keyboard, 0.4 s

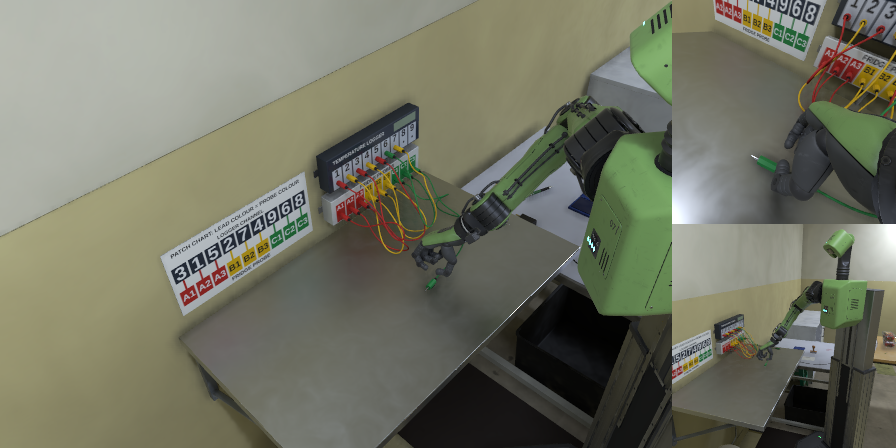R 150 1005 976, -16 96 -25, -83 1 56, 10, tips 17 29 106, 18 64 107, 7 44 74, -10 40 66. Base. Camera 1030, -5 65 76, 100 8 0

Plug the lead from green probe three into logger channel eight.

> f24 s11 k6 q1 j4 x1
